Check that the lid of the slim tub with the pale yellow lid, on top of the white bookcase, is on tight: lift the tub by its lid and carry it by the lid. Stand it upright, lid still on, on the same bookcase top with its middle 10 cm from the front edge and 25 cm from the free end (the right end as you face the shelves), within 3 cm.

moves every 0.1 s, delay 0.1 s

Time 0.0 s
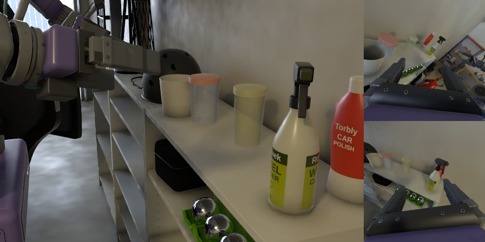C519 R483527383574526562567466434094e387467377 L456533521577521440452458423094e374476508

hold
L505501497501500500500
L514502491502500501500
L525504484506500502500
L535505479512500504500
L540506475516500505500
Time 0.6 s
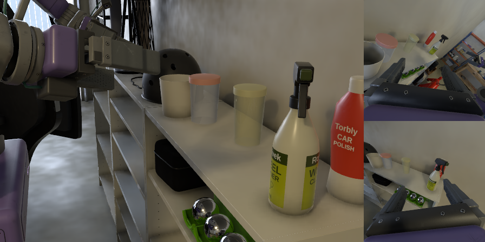C519 R483527383574526562567465434094e387467377 L465535515576529442453463420094e376475507

L541507474517500506500
L541507476517498506500
L541507478517495505500
L539506479517492504500
L538506480516491504500
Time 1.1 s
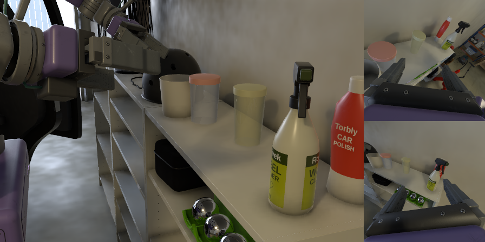C519 R483527383574526562567466434094e387467377 L487539502575552459461486409094e380473504

L541506479513490502500
L546506478508489499500
L549508477504488498500
L549510478502488498500
L548512481501488497500
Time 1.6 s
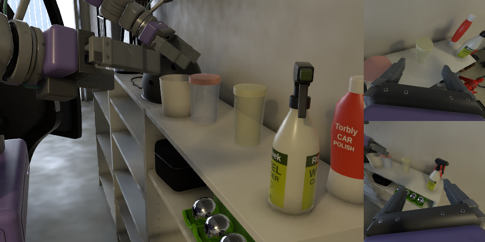C519 R483527383574526562567465434094e387467377 L511543491581556482479498402094e396476504

L547515485501489497500
L538515490501492498500
L527513495
L515508499
hold
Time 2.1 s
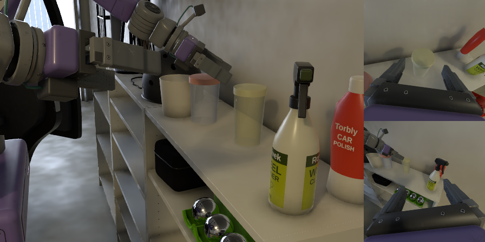C519 R483527383574526562567466434094e387467377 L528549486584554492490500400094e413483501

L501500500
hold
L501501500500499500500
L506504501
L513508500
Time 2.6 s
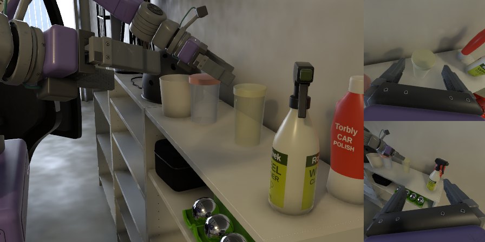C519 R483527383574526562567466434094e387467377 L529550486584553493491500400094e414483501

L522513499
L528517499
L528518499
L524516498
L519512498
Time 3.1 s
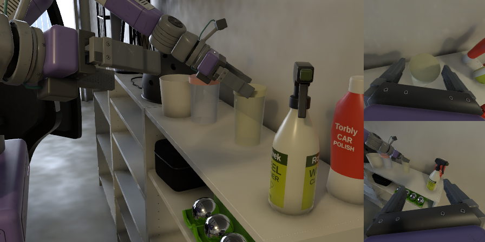C519 R483527383574526562567466434094e387467377 L542558485584554492491500400094e427492499

L515509499
L510505499
hold
hold
L499500500500500500496
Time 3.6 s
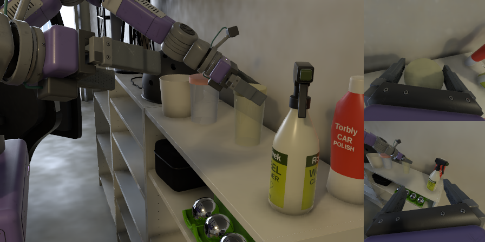C519 R483527383574526562567466434094e387467377 L546560485584554492491500400094e431495497

hold
hold
hold
L500500500500500500496
hold
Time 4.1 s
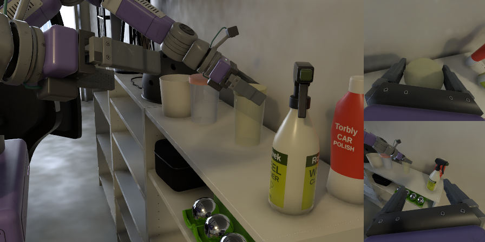C519 R483527383574526562567466434094e387467377 L546560485584554492491500400086e431495497

L500500500500500500496
hold
L500500500500500500496
hold
L500500500500500500496
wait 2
L500495500
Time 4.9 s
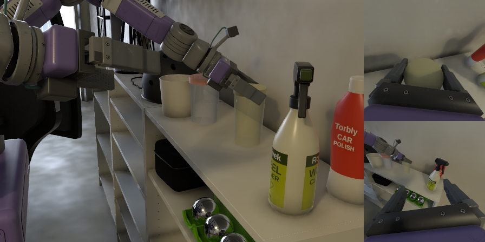C519 R483527383574526562567466434094e387467377 L546560485584554492491500400083e431495497

L500488501
L500481501
L500479499
L500482499
L500487500
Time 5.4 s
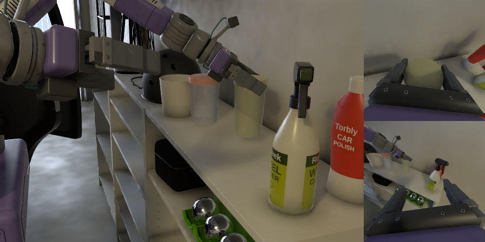C519 R483527383574526562567466434094e387467377 L546553485584554492491500400083e429489489

hold
L500498501
hold
hold
hold
L499500491
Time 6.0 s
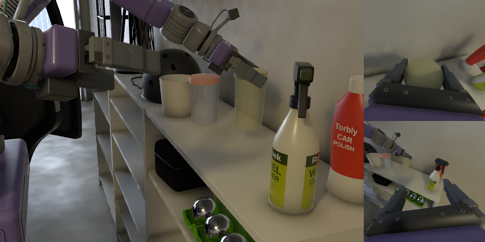C519 R483527383574526562567466434094e387467377 L546551485584554492491500400083e429488487

L498499480500501500500
L496499467500503500500
L495499458500505500500
L494499451500507500500
L494499448500508500500
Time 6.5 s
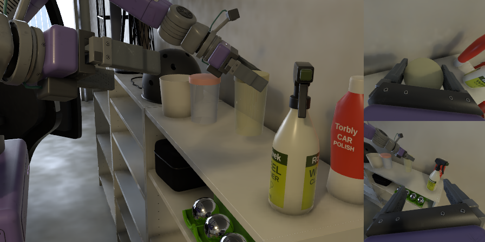C519 R483527383574526562567466434094e387467377 L544550470584554488486500401083e428486482

L493500447500508500500
L493502448500507500500
L495510457500505500500
L496519467500504500500
L498521483
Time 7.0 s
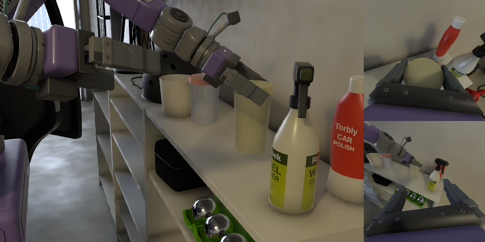C519 R483527383574526562567466434094e387467377 L541553444582554478474501403083e431488479

L500517494499501500500
L499513499
L499510500
hold
hold
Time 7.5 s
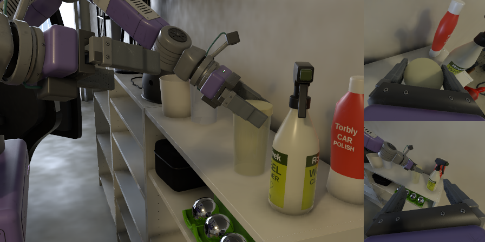C519 R483527383574526562567466434094e387467377 L541560441581553477473500404083e434493484

L500501500
hold
L500501500500500500511
hold
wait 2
L501500500
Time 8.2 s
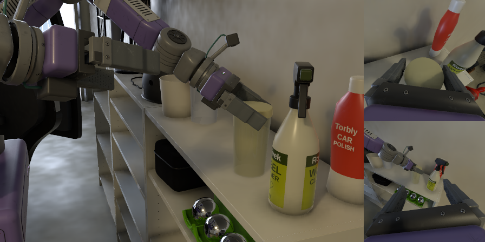C519 R483527383574526562567466434094e387467377 L541561441581553477473500404094e434493484

hold
L499499500
L493495502e493493501
L485490505e486487504
L474483507
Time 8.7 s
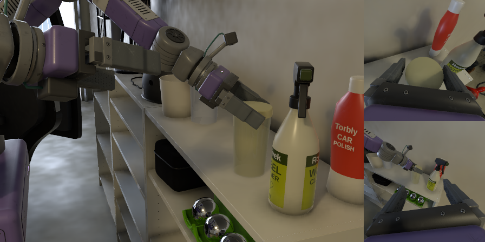C519 R483527383574526562567466434094e387467377 L538559442581553477472500404094e432490485

L466478510
L462475511
L461475511
L462476510
L466478509
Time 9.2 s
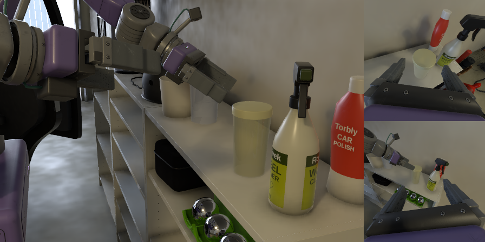C519 R483527383574526562567466434094e387467377 L518546447582553477473500404094e413478490

L474483507
L483489505
L492495503
hold
L500500500
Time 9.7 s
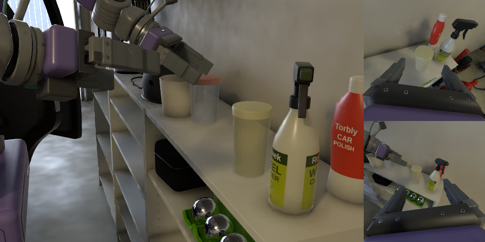C519 R483527383574526562567466434094e387467377 L510541450581553477473500404094e403473491

hold
hold
hold
hold
hold
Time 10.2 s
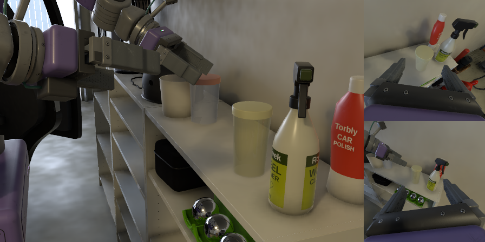C519 R483527383574526562567466434094e387467377 L510541450581553477473500404094e403473491

hold
hold
hold
hold
hold
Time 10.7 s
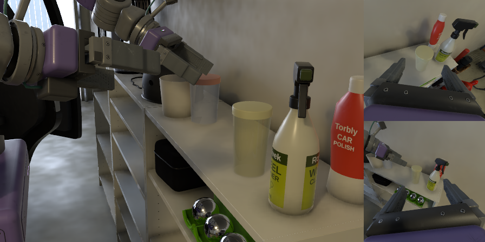C519 R483527383574526562567466434094e387467377 L510541450581553477473500404094e403473491

done
